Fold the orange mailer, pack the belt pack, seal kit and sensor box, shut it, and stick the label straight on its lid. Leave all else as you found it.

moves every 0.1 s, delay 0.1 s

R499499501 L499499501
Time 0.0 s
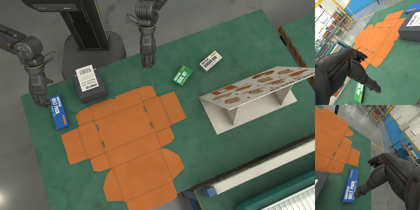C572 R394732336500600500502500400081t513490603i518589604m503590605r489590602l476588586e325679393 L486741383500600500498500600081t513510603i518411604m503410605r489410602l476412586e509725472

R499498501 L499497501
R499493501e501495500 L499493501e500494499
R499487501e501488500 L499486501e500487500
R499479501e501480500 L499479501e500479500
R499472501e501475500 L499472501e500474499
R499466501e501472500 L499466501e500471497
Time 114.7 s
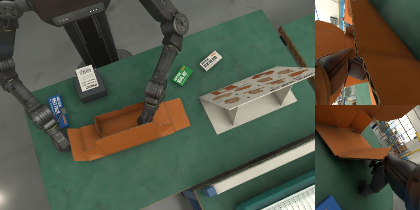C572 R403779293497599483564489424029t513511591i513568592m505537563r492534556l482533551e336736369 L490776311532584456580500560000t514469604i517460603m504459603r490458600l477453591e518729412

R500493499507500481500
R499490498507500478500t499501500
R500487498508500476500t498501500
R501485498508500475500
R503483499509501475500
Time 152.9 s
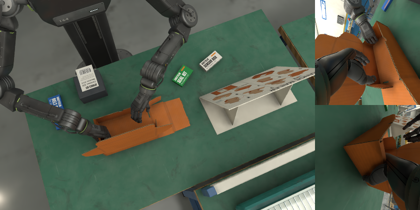C572 R439775297503585448594515530006t511531604i517550604m503549604r490548602l477547592e350718337 L486751321522590462579506561042t513487604i518433605m503432605r489431602l477430591e526723416

L538524488497521491500t500499500i500502500m500502500r500503500l500502500
L528535486496517493500t500496500m500501500r500502500
L518544485496513495500t500498500i500502500m500502500r500502500l500503500
L507545486497509497500t500496500i500505500m500505500r500505500l500506500
L499542489t500493500i500508500m500507500r500508500l500508500
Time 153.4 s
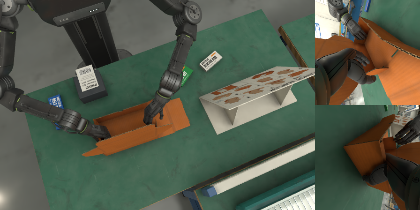C572 R439775297503585448594515530006t511531604i517550604m503549604r490548602l477547592e350718337 L498762317520585452592500539039t513486604i517435605m503434605r489434602l477433591e530718416

L494536492t500489500i500512500m500511500r500512500l500512500
L491531494t500496500i500504500m500504500r500506500l500505500
L492521495t500490498i500506499m500503499r500506500l500505500
Lt500499500i500503500m500502500l500501500
L498506497t500497500i500503500m500504500l500503500
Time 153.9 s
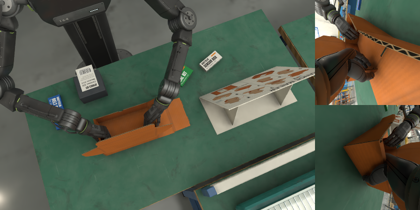C572 R439775297503585448594515530006t511531604i517550604m503549604r490548602l477547592e350718337 L496774315520585450593500536020t513476604i517445605m503443605r489445602l477444592e525723413

Lt500499500i500504500m500504500r500504500l500504500
Lt500497500i500505500m500505500r500506500l500504500
Lt500496500i500505500m500505500r500506500l500504500
Li500505500m500505500r500506500l500504500
Lt500496500i500505500m500505500r500505500l499504500
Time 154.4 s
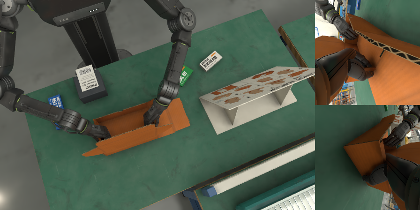C572 R439775297503585448594515530006t511531604i517550604m503549604r490548602l477547592e350718337 L495775315520585450593500536008t513472604i517452605m503451605r489453603l477450592e525723413

Lt500496500i500505500m500505500l500504500
Lt500501500m500505500r500501499l500505500
Lt500494498i500504498m500501499r501503499l500506500
Lt502482493i499510496m500503498r501504498
Lt504471486i499514493m500505496r501504498l501502500
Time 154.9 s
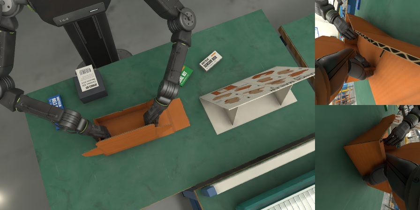C572 R439775297503585448594515530006t511531604i517550604m503549604r490548602l477547592e350718337 L495775315520585450593500536001t513470604i518458605m503456605r489456603l477456592e525723413

Lt504470484i499515492m500506496r501505498l501503499
Lt504470484i499517491m501507496
Lt504471485m501507497
Ll502503499
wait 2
R497513496497501499500t503513496i500497500m500497500r500498499 Lt503475488i499514494m501505497
R496506495497501498500i500496499m500497499 Lt503478491i499512495m501504498r500504498
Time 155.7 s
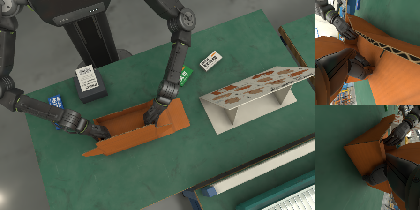C572 R439775297503585448594514530006t511531604i517550604m503549604r490548602l477547592e350718337 L495775314520585450593499536000t513468604i517458605m503457604r490456603l477457592e525723412

R496499495497500496500 Lt502481492m500504498
R495493495498500496500 Lt502482493i500511495m500503498
R496492496498500496500t502513495 L501501498502500501500t502483493i501510496r501503499
L500500499503500502500t502483493i501508496m500502499
L500499500504499502500t503484494i501507497
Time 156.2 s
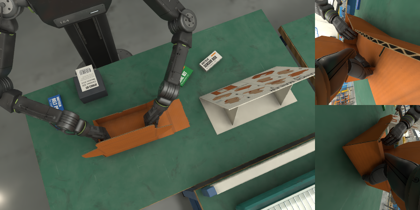C572 R439773295506585448595512529006t512532604i518550604m503550605r489549602l477548592e348718337 L495775313519585451593499536000t512469604i517459605m504457604r489456603l477456592e525723412

L501498501504499502500l501503499
Lt502485494i499507497
hold
Rt500513495
Ri500497499 Li500506497m500502499
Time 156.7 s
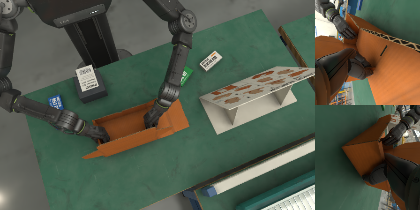C572 R439773295506585447595511529006t513531604i518550604m503550605r489549602l477548592e347718337 L495774313518587454593499536000t513469604i517459605m503456604r490456603l477456592e525722411

hold
Li500506498
R498500501 Lt502485495
R498502501t500512496i499498500
R498505501t499511496
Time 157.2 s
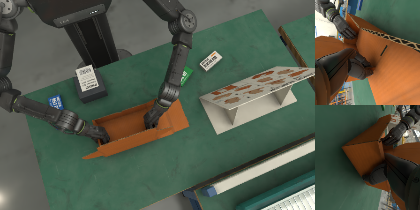C572 R439773295506585447595511529006t513531604i518550604m503550605r489549602l477548592e347718337 L495774313518587454593499536000t513469604i518459605m503456604r490456603l477456592e525722411

R498507501t499510496m500497499r500498499
R499508501i500498499
R499509501
R499510501i500499500
R499512501t500510497r501499500
